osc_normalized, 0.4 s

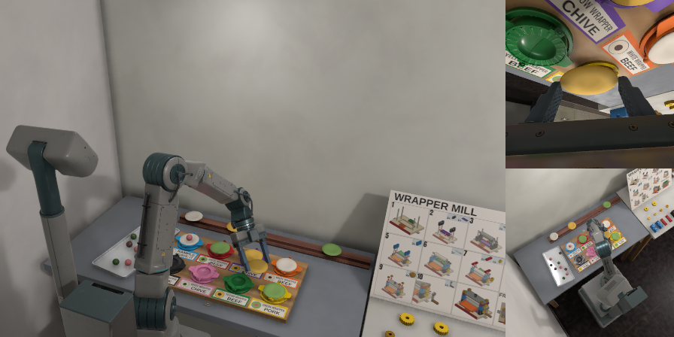R 396 -194 91, -34 -48 -81, 81 -59 1, 71. Base. Camera -743 -559 1071, 84 29 -46, 34 -94 3

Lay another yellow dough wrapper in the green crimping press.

[-0.231, 0.272, -0.188, 0.000, -0.011, -0.069, -0.27, 0.000, 0.000, 0.000]
